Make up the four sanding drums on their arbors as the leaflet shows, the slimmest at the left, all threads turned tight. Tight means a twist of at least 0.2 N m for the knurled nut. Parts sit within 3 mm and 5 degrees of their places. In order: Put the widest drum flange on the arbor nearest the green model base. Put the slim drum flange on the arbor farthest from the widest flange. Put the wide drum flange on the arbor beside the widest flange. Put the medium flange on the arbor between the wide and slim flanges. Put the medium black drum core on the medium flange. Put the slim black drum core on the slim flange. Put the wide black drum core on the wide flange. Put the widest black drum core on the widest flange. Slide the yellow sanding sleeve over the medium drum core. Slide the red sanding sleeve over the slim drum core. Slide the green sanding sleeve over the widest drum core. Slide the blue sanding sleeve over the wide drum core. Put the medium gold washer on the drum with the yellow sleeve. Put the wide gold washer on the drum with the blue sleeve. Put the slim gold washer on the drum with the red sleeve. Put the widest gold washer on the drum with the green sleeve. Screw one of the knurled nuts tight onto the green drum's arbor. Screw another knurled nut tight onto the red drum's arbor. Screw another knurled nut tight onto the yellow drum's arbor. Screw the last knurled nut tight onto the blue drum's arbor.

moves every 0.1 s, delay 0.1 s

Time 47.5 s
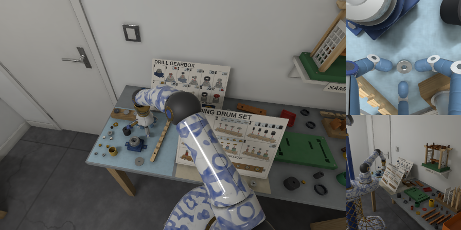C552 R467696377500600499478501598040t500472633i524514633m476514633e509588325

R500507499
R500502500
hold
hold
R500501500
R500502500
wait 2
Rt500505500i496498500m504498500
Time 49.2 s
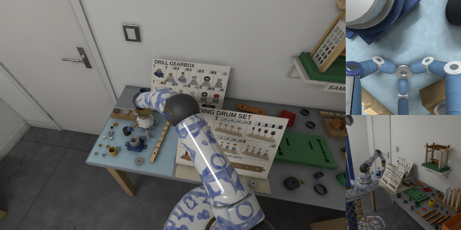C552 R467698377500600500478500598025t500480632i517510632m482510632e509590325

Rt500499500i498499499m502499499
Rt500500499i494497498m506497498
hold
Rt500501499
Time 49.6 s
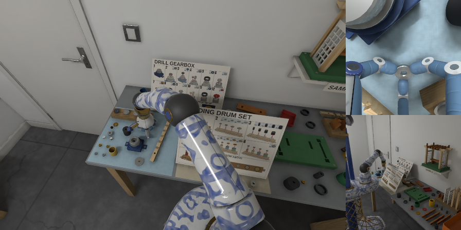C552 R467698377500600500478500598023t500480631i517509632m483509632e509590325

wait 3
R501497499
R501491499
R500481500
R500470500
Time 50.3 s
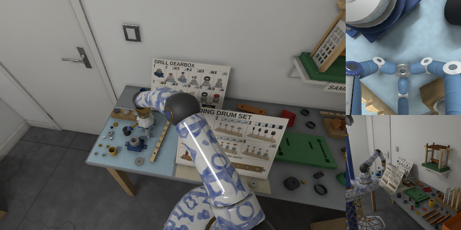C552 R467695377500600500478500598022t500480631i516509632m484509632e509587324

R502456501m503498498
R505448502500501500500
R515449507500502500500
R527454513499502499500
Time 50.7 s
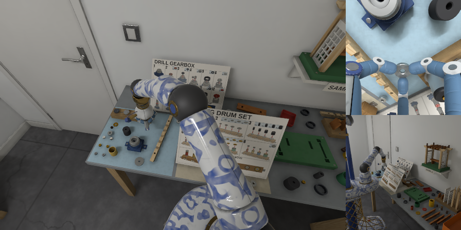C552 R469675379499600501479499598022t500480632i516509632m484509632e514575320

R540464518499502499500
R546475521499503500500
R550483523
R553488524500502499500
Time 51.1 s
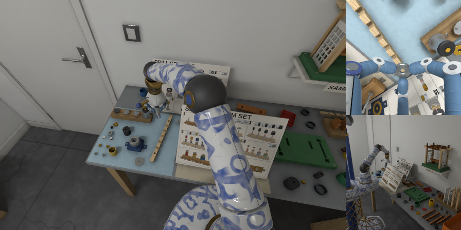C552 R488663387499600500482500598022t500480632i516509632m484509632e524570321

R553492521500502499500
R555494517500503499500
R557497510500503500500
R557499503500502500500
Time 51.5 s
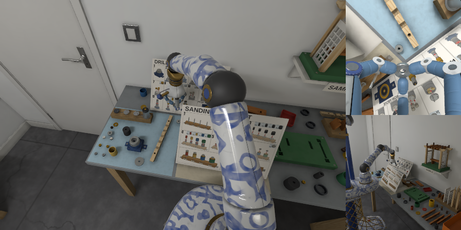C552 R511660394500600500486500599022t500480632i516509632m484509632e535569322

R556502494500502500500
R553504489500502499500
R543505487i497498498
R531504489500501500500
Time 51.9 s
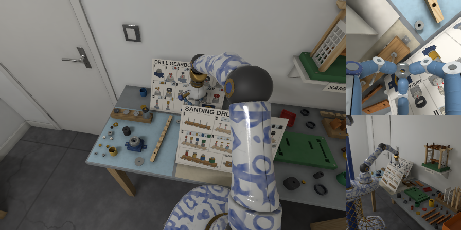C552 R532662391500600500488500599022t500480632i516509632m484509632e545563319

R516502494500501500500
hold
hold
hold
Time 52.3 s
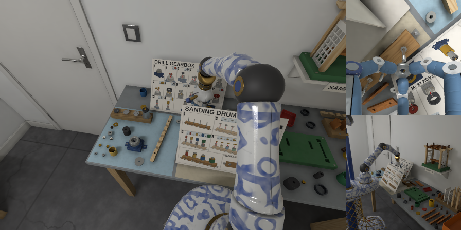C552 R536663390500600500489500599022t500479632i516509632m484509632e547562318

R501510502
R501520504
R500522503
R500517501500500500500
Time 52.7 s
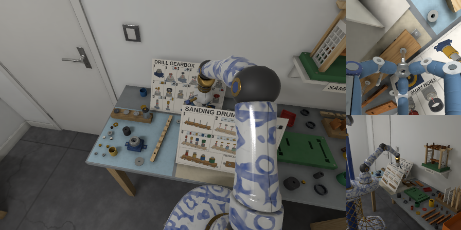C552 R536669391500600500489500599022t500479632i516509632m484509632e547566321

R500513500
R500513500
R500518500i498497498m503498498
R500523500
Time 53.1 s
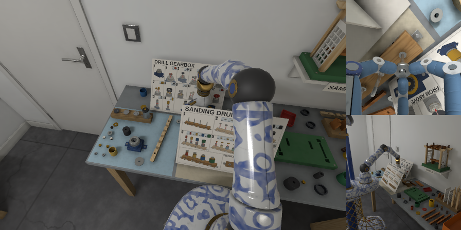C552 R536675391500600499489501599022t500479632i516509632m484509632e547569323

R500526500e503514509
R500525500
R500519500
R500512500
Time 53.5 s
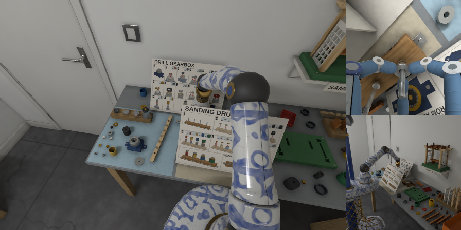C552 R536685391500600499489501599022t500479632i516508632m484508632e548574327

R500506499
hold
hold
R500500500i498499499m502498499
Rt500501500i499500500m501499500
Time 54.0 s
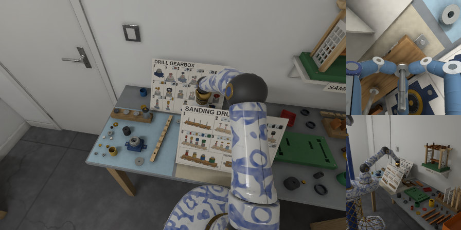C552 R536687391500600500489500599022t500479632i516508632m484508632e548575327

Rt500499500i501500500m499500500
Rt500498500i501501500m499501500
Rt500497500i502501500m498501500
Rt500497500i503502500m497502500
Rt500494500i507504500m494504500
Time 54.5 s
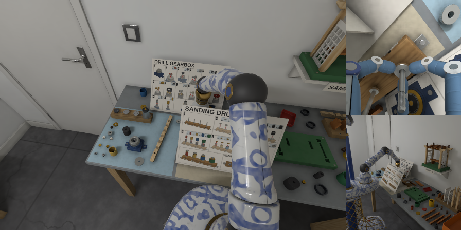C552 R536687391500600500489500599027t500476632i518509632m482509632e548575327

Rt500490502i511507502m489507502
Rt500490504i511508505m489507505
Rt500493504i508506505
Rm496503503
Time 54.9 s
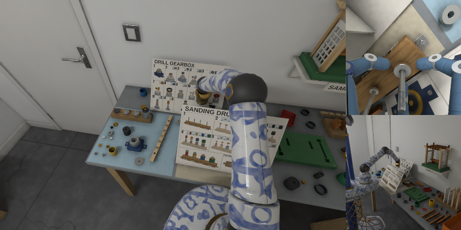C552 R536687391500600500489500599052t500466635i529517636m471516636e548575327

hold
hold
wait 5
R500498500
R500490500
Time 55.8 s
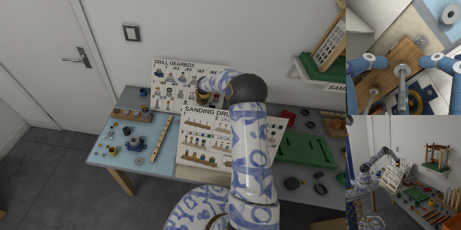C552 R536687391500600500489500599055t500465636i531518637m470518637e548575327

R500480500
R500465500
R499454500
R496451501500499500500
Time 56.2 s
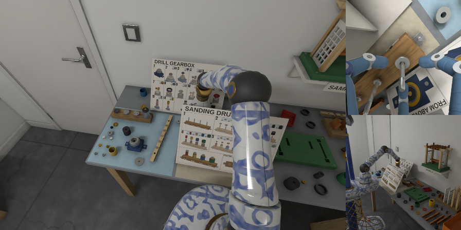C552 R536676391500600500489500599055t500465636i531518637m470518637e548568323

R492454503499498500500
R481466507499496500500
R469481510500496500500
R456493512500496500500
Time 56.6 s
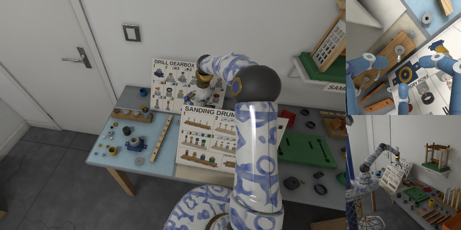C552 R531659393500600500485500599055t500465636i531518637m470518637e544564320

R449500511500495500500
R447503504500495500500
R448503495500495500500
R452504481500495500500
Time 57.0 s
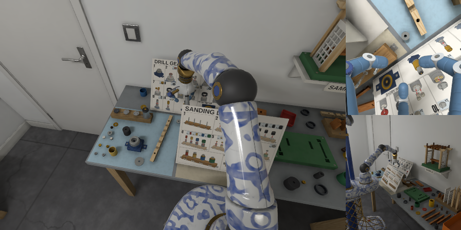C552 R510659395500600500479501598055t500465636i531518637m470518637e534570323

R456506469500495501500
R462507460500495501500
R467507456500495500500
R469508454500495500500
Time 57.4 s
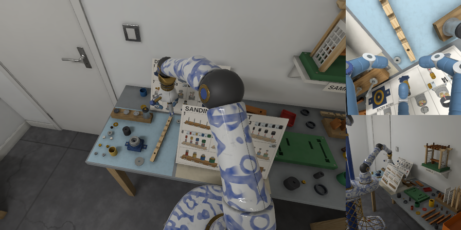C552 R492662382500600500472500596055t500465636i531518637m470518637e527563316

R470509454500495500500
R470509453499495500500
R469508454499495501500
R469509454499495501500
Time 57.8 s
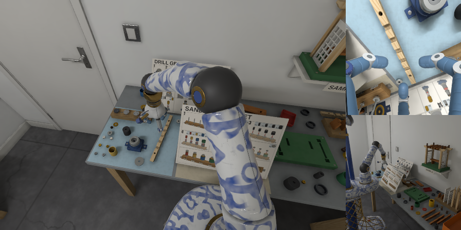C552 R480666362501600500465500594055t500465636i531518637m470518637e521557309

R470509454500495500500
R470509454500494500500
R471508455499495500500
R477507463499496500500
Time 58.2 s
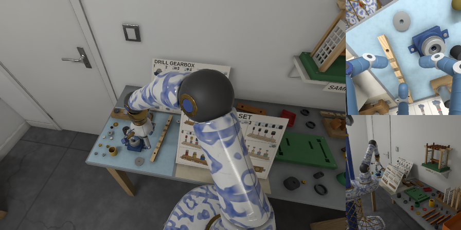C552 R467670342500600500457500590055t500465636i531518637m470518637e514555302

R483505475
R491502487500498501500
hold
R501499500499500500500
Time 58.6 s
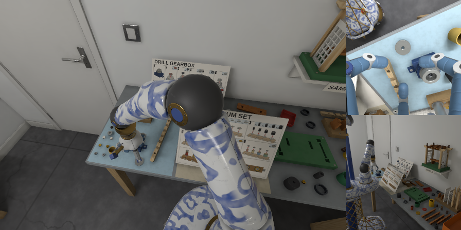C552 R461671333500600500454500589055t500465636i531518637m470518637e512554300

hold
R500500500500500500500
hold
hold
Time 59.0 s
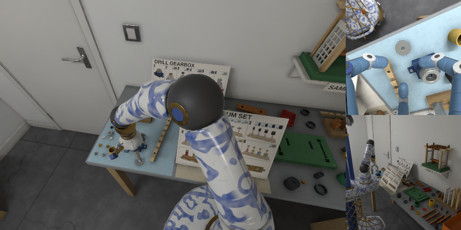C552 R461671333500600500454500589055t500465636i531518637m470518637e512554300

R500512500
R500527499
R500539499
R500544500
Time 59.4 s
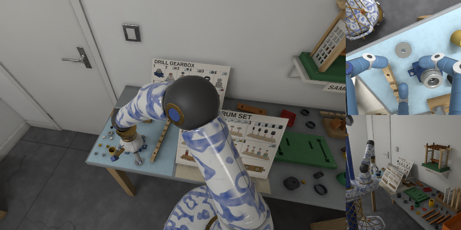C552 R461679333500600500454501589055t500465636i531518637m470518637e508559303

R500541500
R500533500
R500523499
R500514499
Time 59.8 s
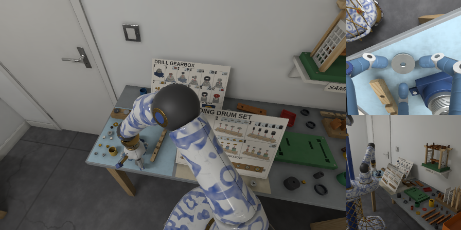C552 R461695333501600499454501589055t500465636i531518637m470518637e503568307

R501506500
R501502500
Rm499501501
R501502500500500500500
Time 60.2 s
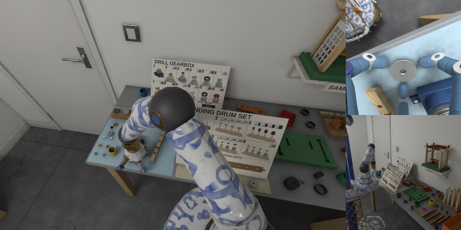C552 R461697333500600500454500589054t500465636i531518637m470518637e502568308

hold
Rt500501499i497499497m502499497
R501503500t500505497i495498496m504498496
R500503500
R500503501i496498498m504498498
Ri496498499m504498499
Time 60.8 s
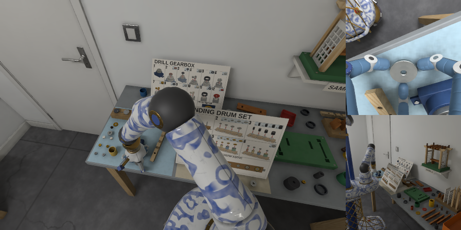C552 R461698333500600500454500589046t500470633i527516633m473516633e502569308

R500502500i496497500m504497500
R500502500t500501500i496497500m504497500
R500502500t500499500i501500500m499500500
Ri498499499m502499499
Rt500502500i496498498m505498498
hold
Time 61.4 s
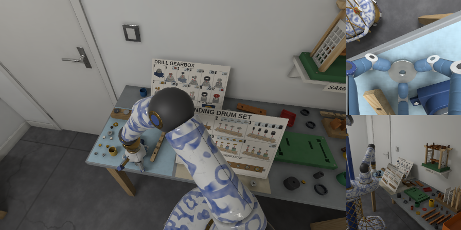C552 R461698333500600500454500589040t500470632i524513632m476513632e502569308

Rt500502500
R500502500m504498499
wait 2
R500498500
R500492500
R501483500
R501473500t500504498i495497499m504497498
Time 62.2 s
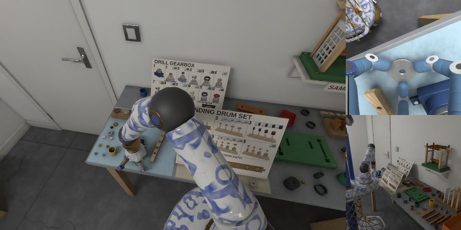C552 R461696333500600500454500589039t500470632i522513632m478513632e503567307

R501461501500501500500e517477491
R502452503500502500500e522474489
R508450512500503500500
R514454522500504500500
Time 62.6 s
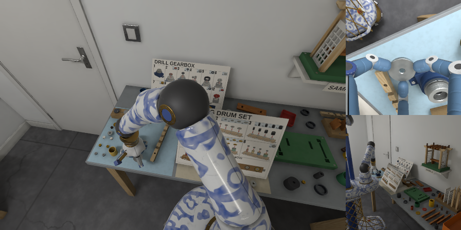C552 R462679334499600500456499590038t500470632i522513633m477513632e511557303

R520465533499504500500t500504499
R524474541499504499500
R527483546500505499500
R529489547500505500500
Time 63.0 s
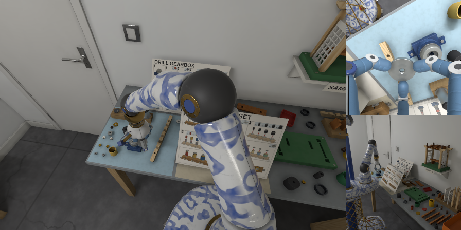C552 R470665348500600500461500592038t500470633i522513633m477513632e520555305

R530493547500505500500
R529494547500504500500
R528495546501504499500
R529494547501505499500
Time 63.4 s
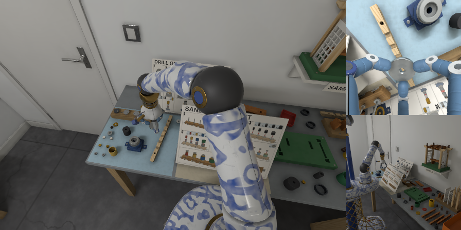C552 R482662368499600499467500595038t500470633i522513633m477513632e525560313

R531494546501505500500
R534494544500504500500
R539494537500504500500
R544493530501505500500
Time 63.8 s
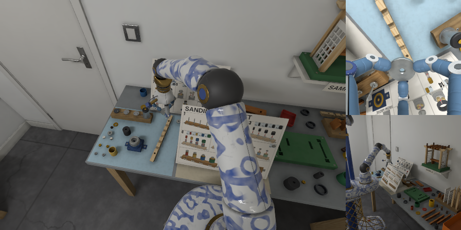C552 R496660387500600499474501596038t500470633i522513633m477513632e530568321

R549492521501505500500t500504498i496496498m504497499
R552492515501504500500
R554493509501504500500
R554493503500505499500
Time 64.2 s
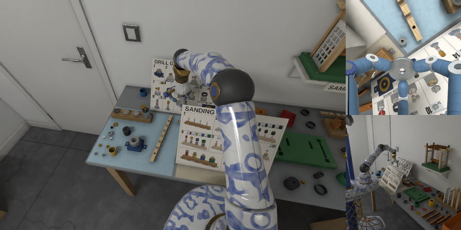C552 R516657396499600500480500598038t500470633i522513633m478513633e540567322

R555494498500505499500
R555496495500504499500
R555498492500504500500
R554500488500505500500
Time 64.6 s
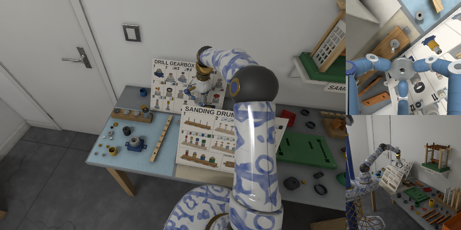C552 R539655395500600500486500599038t500470633i522512633m478513633e550563319

R553502484500505500500
R553503482500504500500
R551503482499504499500
R548503483499504499500
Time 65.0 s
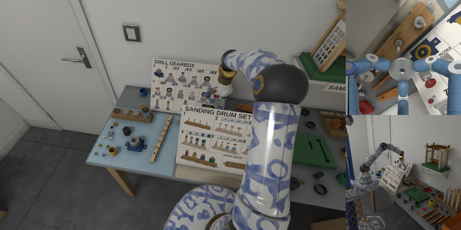C552 R562656389499600501493499600038t500470633i522512633m478513633e560559314

R539503486500504500500
R528502490500503500500
R515501494m503496498
R505500498
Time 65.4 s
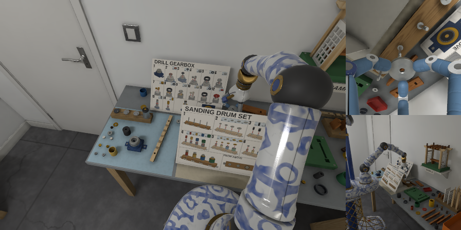C552 R576657384500600500498500600038t500470633i522512633m478513633e565558312

hold
hold
R500511501
R500523502
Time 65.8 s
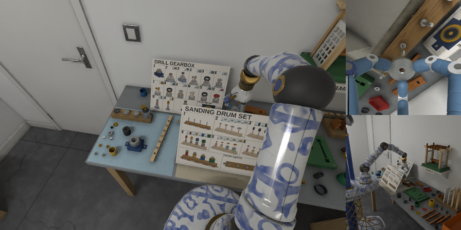C552 R577657384500600500498500600038t500470633i522512633m477512633e565559312

R500530502
R500528501
R500521500500500500500
R500514500
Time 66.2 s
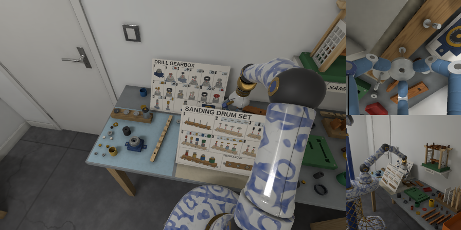C552 R577669384500600500498500600038t500470633i522512633m477512633e566564317

R500511500
R500513500
R500518500
R500523500
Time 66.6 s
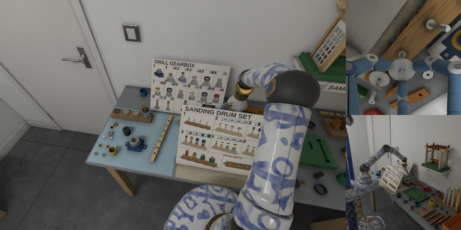C552 R577675384500600500498500600038t500470633i522512633m477512633e567567319

R500525500
R500524500
R500519500
R500512500
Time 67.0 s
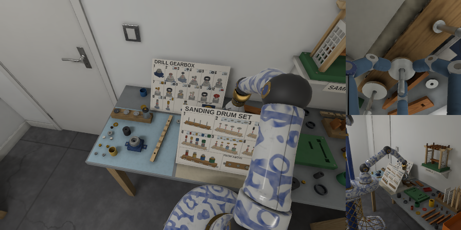C552 R577685384500600500498500600038t500470633i522512633m477511633e567572322

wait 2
R500502500t500503499i497497498m503498499
Rt500501500i499499500m501499500
Rt500500501i501500500m499500500
Rt500499502i501501500m499501500
Rt500498502i502502500m498501500
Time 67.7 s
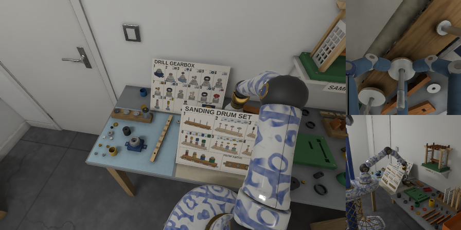C552 R577687384500600500498500600039t500470633i523512632m476511633e568572323

Rt500496504i503502500m497502500
Rt500493507i506504502m494504502
Rt500493506i507505504m493505504
Rm495504504
